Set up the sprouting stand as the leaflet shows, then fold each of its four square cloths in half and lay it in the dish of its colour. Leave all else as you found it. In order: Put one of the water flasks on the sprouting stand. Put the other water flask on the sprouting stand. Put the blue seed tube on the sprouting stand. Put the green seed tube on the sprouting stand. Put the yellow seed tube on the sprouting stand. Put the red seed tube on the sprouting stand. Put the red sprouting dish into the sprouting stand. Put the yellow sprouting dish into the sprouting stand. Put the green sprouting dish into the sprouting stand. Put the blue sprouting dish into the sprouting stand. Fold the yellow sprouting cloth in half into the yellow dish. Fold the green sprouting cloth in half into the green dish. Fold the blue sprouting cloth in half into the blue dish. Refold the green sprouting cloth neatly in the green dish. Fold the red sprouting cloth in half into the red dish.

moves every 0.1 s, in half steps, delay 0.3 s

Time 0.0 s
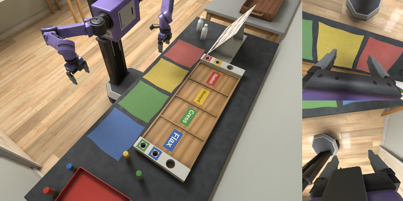C556 R388696427500600500451500413094e337666490 L512707504500600500549500587094e518640587

hold
R508500500 L506500508500496500500
R523500500500498500500 L517500521500492500500
R542500499 L534500542500484500500
R560500499500496500500 L550500563500476500496
R577500500500496500500 L562500579500468500500
R587500498500494500500 L570502589500464500500
R594500498500494500500 L574502594500462500500
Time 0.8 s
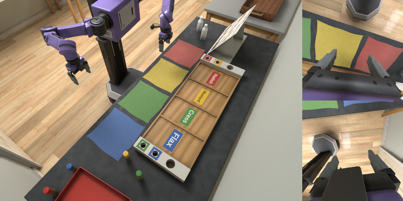C556 R390697427500600500451500413094e338665488 L514707507500600500546500589094e519640590

R596500498500494500500 L576502597502460501497
R596500498500494500500 L576500597502460501500
R596500498500494500500 L576502597502460501500
R596502497499494498500 L578502597500460500500
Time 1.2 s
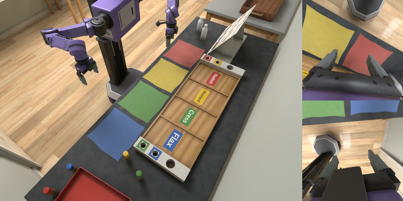C556 R404697427500600500453500411094e342663480 L525707520500600500529500596090e525638603

R596500497499494498500 L578502597500460500497
R596502497498494499500 L578502597500460500500
R596500498500494500500 L576500597502462501500
R596502498500494500500 L576500597502462501500
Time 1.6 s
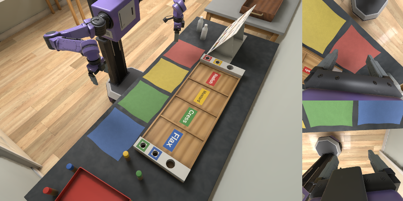C556 R419697426499600500456500410094e350663469 L537707535500600500507500600087e528638618

R596502498501494498500 L576502597502462501496
R596502497501494498500 L576502597502460501500
R596500497499494498500 L576502597500460500500
R596500497498494499500 L578502597500460500500
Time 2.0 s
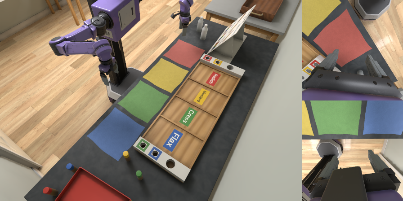C556 R434697426499600500459500409094e361665459 L550708551500600499485500599084e529640632

R596500498498494499500e590518464 L578500597501460498497e496510540
R596500498500494500500 L576502597502460501500
R596500498500494500500 L576502597502460499500
R594500496498494499500 L575502599500460500500
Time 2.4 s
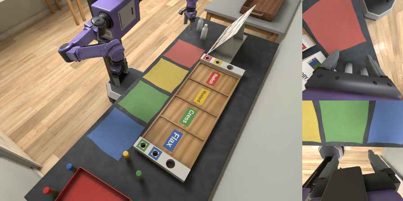C556 R450697425500600500463500407094e375670451 L562708567500600499463501593080e528642643

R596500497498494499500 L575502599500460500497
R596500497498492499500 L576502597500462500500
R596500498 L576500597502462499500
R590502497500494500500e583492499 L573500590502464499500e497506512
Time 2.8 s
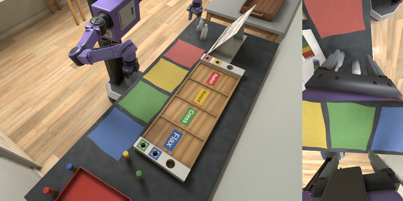C556 R465697425499600501466500406094e390672446 L575708582500600500443500582077e526644650

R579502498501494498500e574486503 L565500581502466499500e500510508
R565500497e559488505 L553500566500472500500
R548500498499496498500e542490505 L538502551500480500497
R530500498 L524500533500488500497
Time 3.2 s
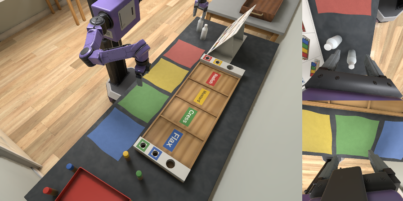C556 R481697424499600500469500405094e406672445 L587709598500600500427500568074e525646655

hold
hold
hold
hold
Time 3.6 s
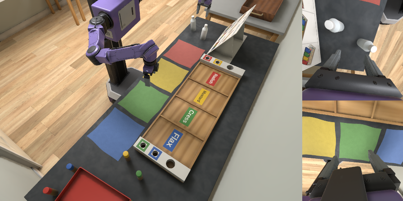C556 R490697424499600500471500404094e414670446 L594709607500600499419500558071e526647655

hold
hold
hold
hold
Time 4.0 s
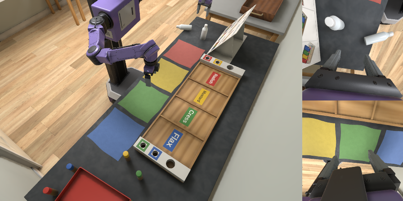C556 R491697424500600500472500404094e414670446 L595709608500600500418500557071e526647655

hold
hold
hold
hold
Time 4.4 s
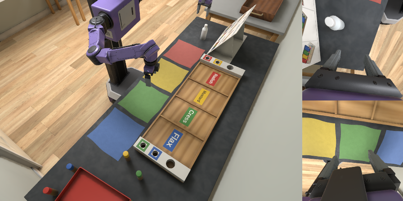C556 R491697424500600500472500404094e414670446 L595709608500600500418500557071e526647655

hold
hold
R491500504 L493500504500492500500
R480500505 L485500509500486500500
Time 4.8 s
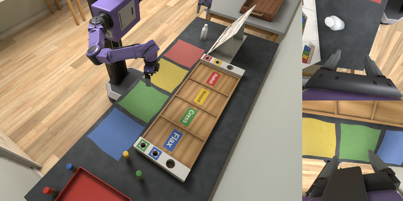C556 R491697424500600500472500404094e414670446 L595709608500600500418500557071e526647655

R464500509 L473500516500476500500
R453498512 L463498521500468500503
R442498516 L458498526500462500500
R435498518 L453498529500458500500
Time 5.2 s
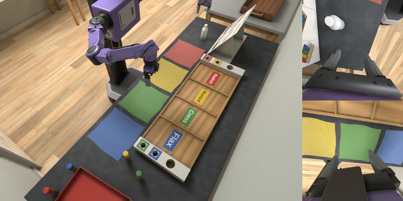C556 R490698424500600500471500404094e413670446 L594709608500600500416500555071e525647656

R433500517 L451498528500456500500
R433500517 L451498530500454500500
R433500517 L451498530502454501500
R433500517 L451498530502454501500
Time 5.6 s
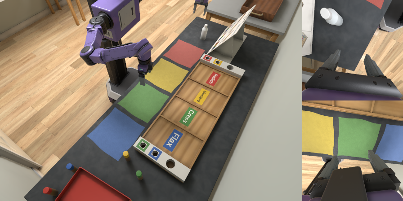C556 R481697426500600500471500404094e404670445 L588709612500600500407500538074e522649663

R433500517 L451498530502456501500
R433500517 L449498530499456502500
R431500519 L449498530499456502500
R431500519 L451500530499454502500
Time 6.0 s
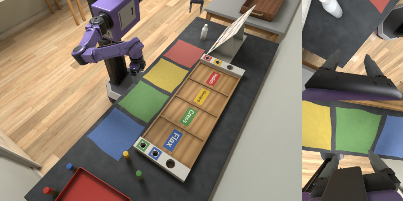C556 R471697429500600500471500404094e393669446 L580708617501600500401501513074e516652672

R433502519 L451502528500454500500
R433504517 L454504527500454500500
R433506517 L454506527502456501500
R433510517 L454510527501456502503e473570524
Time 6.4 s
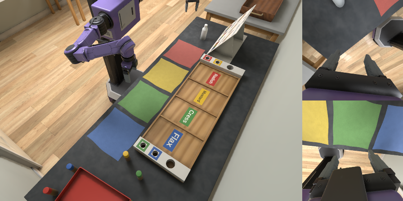C556 R460697432500600500471500404094e382669449 L572708622500600500401500488074e511660679

R435514518 L454512527501454502500e469564523
R436518516e438498539 L453516529501454502500
R438522517 L453522529502454501500
R438524517 L455524529502456501500
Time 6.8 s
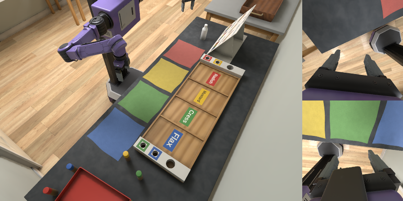C556 R449698435500600500471500404094e371670453 L564709626501600500407500463077e506672684

R440528517 L453530529500456500500
R440532517 L455532527500454500500
R442534518 L455538527499454502500
R442534516 L456540526501454502500
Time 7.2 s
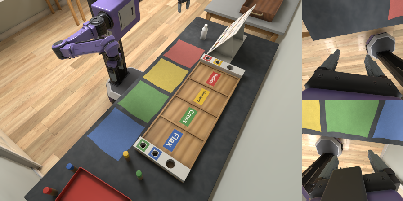C556 R439702438500600500472500404094e361670459 L557712631500600500420500441077e500682687

R444536516 L456542524501456502500
R444536516 L456542524502456501503
R443536518 L458542524500456500500
R444536516 L458544524500456500500
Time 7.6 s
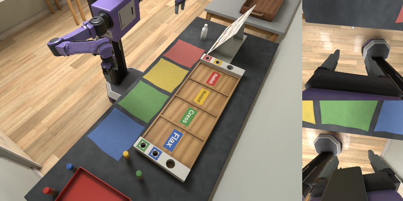C556 R429707441500600500471500404094e352671467 L550717635500600500437500422077e492691689

R446532515 L463540521500458500500
R455528513 L466536518502464501500
R466522510 L474526514502472501500
R475516508 L480518511502480501500
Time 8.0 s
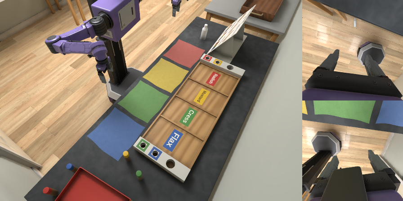C556 R420713443500600500472500404094e344673476 L543724639500600500459500409080e483699690

R484510504 L488510507
hold
L498502501499498502500
hold
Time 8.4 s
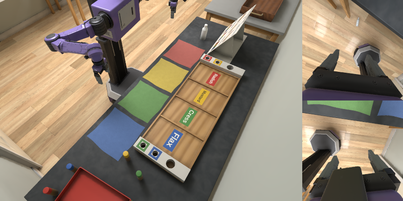C556 R414717445500600500472500404094e340676483 L538729642500600500476500403080e476703690

hold
hold
R500502500 L500502500
R500506500e500502500 L500506500e500508500
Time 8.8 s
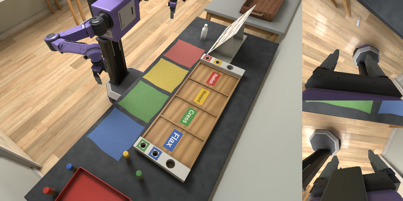C556 R412717445500600500472500404094e339676484 L537730642500600500478500402080e475704690

R500514500e500510500 L500514500e500516500
R500522500e500518500 L500522500e500524500
R500530500e501530498 L500530500e500532500
R500538500e501538498 L501538498e500540500
R500546500e500546500 L501546498e500546500
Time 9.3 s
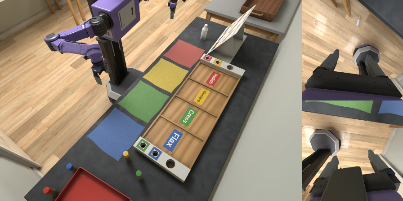C556 R412718445500600500472500404094e339676484 L537731642499600500478500402080e475705690

R500554500e500550500 L500554500e498552499
R500562500e500556500 L502562501e496556499
R500562500e500556500 L500562500e494558498
R500558500e500554500 L500558500e496554499
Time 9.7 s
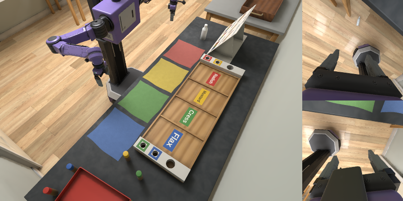C556 R413724445500600500471500404094e339682484 L537737642499600500478500402080e475710689

R500552500e500550500 L500552500e498552499
R500550500e500550500 L500550500e499550502
R500552500e500552500 L500552500e499552502
R500554500e500554500 L500554500e499554502
